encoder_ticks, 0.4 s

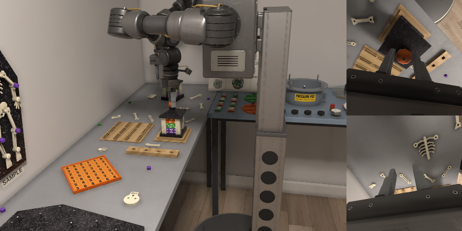R joints 102 53 -120 117 -69 -2 64, 441 -362 188, 0 1 -100, -100 2 0, 36. L joints 93 -14 -110 116 -70 -7 64, 306 -40 160, 0 0 -100, -43 90 0, 39. Torso joints 833. Base. Camera -55 1317 655, 24 -90 -37, -97 -24 -5
3213,2646,688,3384,1266,2026,2774,36,3103,1891,801,3369,1247,1972,2772,39,833,0,0,2048

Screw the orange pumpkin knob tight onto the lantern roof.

3213,2645,687,3384,1266,2025,2774,36,3103,1891,802,3367,1245,1974,2774,25,833,0,0,2048
